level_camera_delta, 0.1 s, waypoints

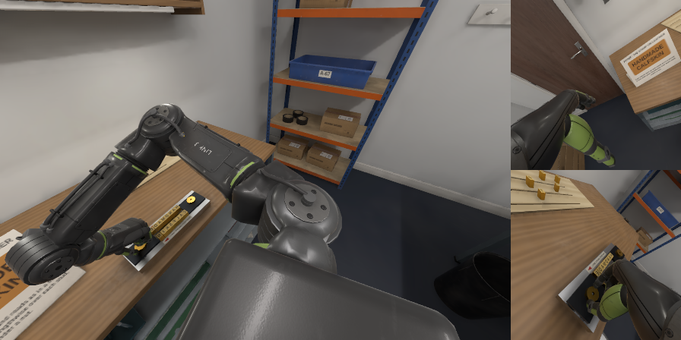R -333 491 218, -1 100 0, 29 0 96, 11, tips 14 28 124, 16 65 125, 7 43 64, -10 41 58, -21 40 52. L -429 195 -301, 0 100 0, 94 0 -34, 96, tips 15 12 123, 21 -106 124, 4 -106 125, -13 -107 122, -28 -104 102. Base. Head -70 42. Camera 538, 0 67 74, 100 0 0

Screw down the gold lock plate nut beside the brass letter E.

R500500500500510500489t504513496i502487497m500501499r500501498l500501499 L500499500500500500500 B500500500 E501500
